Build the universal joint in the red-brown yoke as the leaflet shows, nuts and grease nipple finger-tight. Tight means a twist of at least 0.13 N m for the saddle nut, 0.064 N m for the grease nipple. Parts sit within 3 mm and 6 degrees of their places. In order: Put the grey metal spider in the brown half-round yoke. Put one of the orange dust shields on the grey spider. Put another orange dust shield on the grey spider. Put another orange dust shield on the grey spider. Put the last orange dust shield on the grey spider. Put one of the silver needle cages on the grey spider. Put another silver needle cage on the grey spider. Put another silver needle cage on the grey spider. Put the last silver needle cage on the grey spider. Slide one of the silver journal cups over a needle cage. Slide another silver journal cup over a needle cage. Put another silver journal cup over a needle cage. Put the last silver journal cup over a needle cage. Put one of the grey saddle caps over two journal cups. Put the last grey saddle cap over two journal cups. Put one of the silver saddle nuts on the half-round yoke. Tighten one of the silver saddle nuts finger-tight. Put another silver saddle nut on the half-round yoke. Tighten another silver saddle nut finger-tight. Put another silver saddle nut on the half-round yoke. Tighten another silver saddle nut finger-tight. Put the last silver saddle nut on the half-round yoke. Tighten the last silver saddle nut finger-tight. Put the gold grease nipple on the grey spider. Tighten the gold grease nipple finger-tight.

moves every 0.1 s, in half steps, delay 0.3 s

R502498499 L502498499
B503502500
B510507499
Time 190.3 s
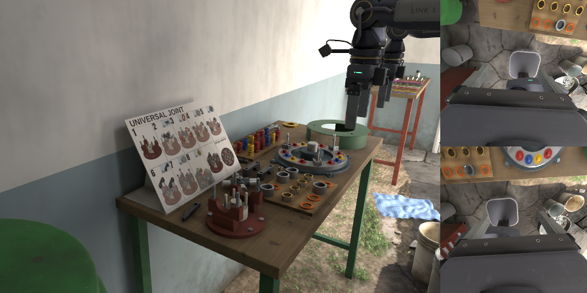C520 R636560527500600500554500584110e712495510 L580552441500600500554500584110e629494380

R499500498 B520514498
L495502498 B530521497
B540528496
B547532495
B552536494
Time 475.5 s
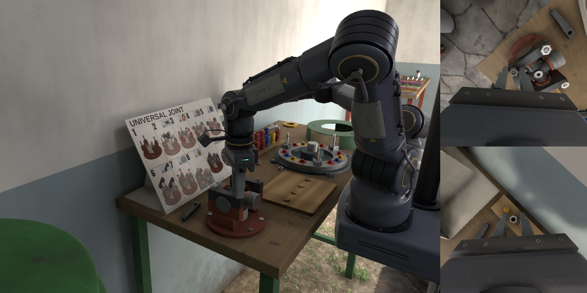C520 R501623598449585487475500597027e604556580 L514602447501600500468500595024e560508393

L504498499500376500500
L502498499500376500500
L502498499500378500500e503492514
L503498501500404500500
L502500499500448500500
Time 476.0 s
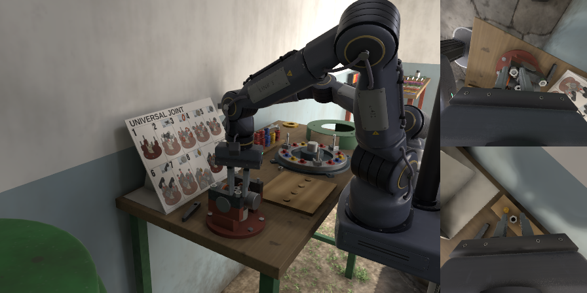C520 R501623598449585487475500597027e604556580 L514602447500600501401500516024e563503399

hold
hold
hold
L502498499498500501485
hold
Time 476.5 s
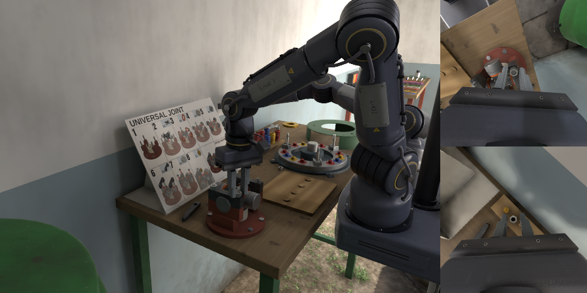C520 R501623598449585487475500597027e604556580 L514602447500600501412501452024e564502402

hold
hold
hold
hold
L504498499502526499500
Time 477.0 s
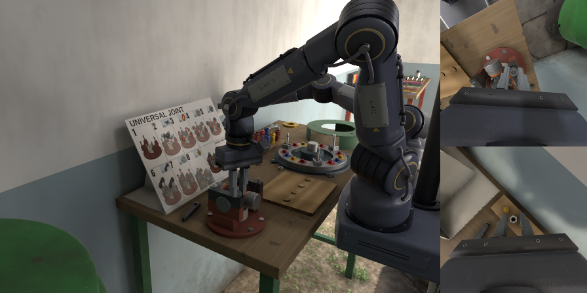C520 R501623598449585487475500597027e604556580 L514602447500600500412500452017e563502402

L504498499502574499500
L504498499500610500500e492512484
L504498499500622500500
L504498499500622500500
L504498499500624500500e486518477
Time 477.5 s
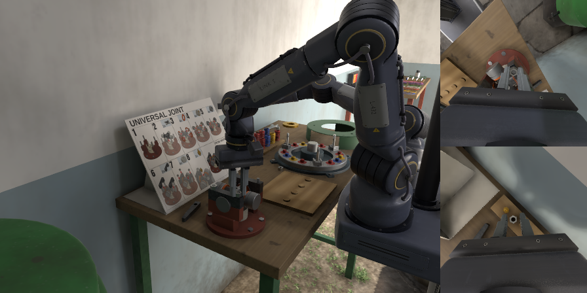C520 R501623598449585487475500597027e604556580 L514602447500600500401500484016e564502401

L504498499500624500500
L504498499500624500500e481526471
L504498499500624500500
L504498499500626500500e477534466
L504498499500624500500
